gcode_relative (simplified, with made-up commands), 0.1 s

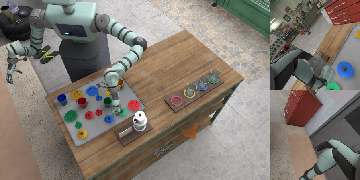R 425 -367 794, 0 0 -100, 94 -33 0, 81, tips 13 -10 103, 18 89 104, 3 90 105. L 638 380 888, 1 0 -100, -91 -41 -1, 58, tips 13 -5 104, 18 -79 107, 3 -72 105. Base. Camera 1236 559 1961, -57 -6 -82, -12 99 0

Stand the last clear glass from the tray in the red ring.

T2 G91 G1 X-15.6 Y24.2 Z5.1 A0.0 B0.0 C2.8 S43.1
